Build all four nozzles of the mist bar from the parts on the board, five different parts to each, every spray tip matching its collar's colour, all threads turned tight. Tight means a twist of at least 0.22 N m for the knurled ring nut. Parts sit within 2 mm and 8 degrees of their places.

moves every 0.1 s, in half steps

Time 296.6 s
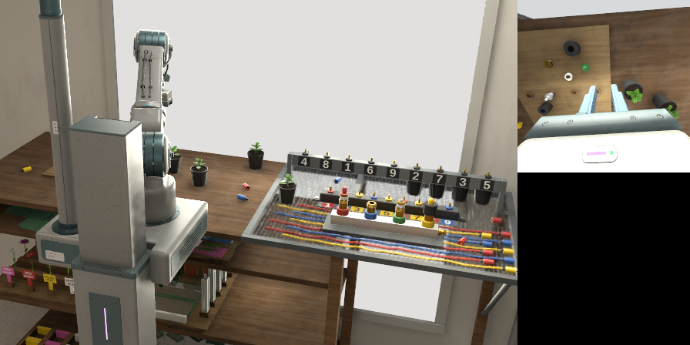C523 R416702820500600500597500477027e430613737

R430566544
R447580533
R469574518
R488556508
R499528502
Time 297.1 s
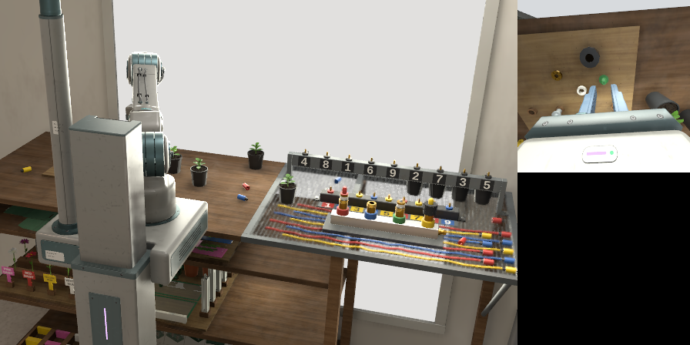C523 R406719826500600500597500477027e423631745

hold
hold
hold
R500514500
R500528500
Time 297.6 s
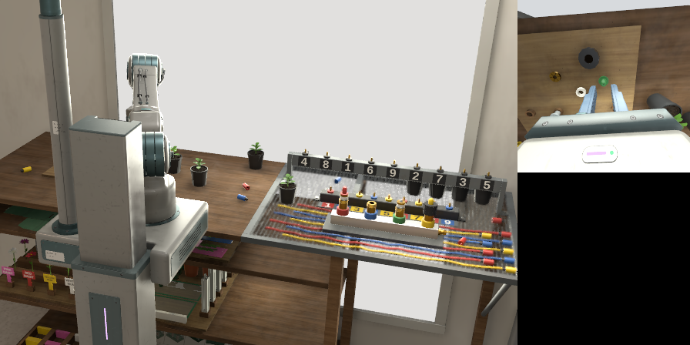C523 R406720826500600500597500477027e423632745

R500542500
R500546500
R501540498
R500526500
R501512498
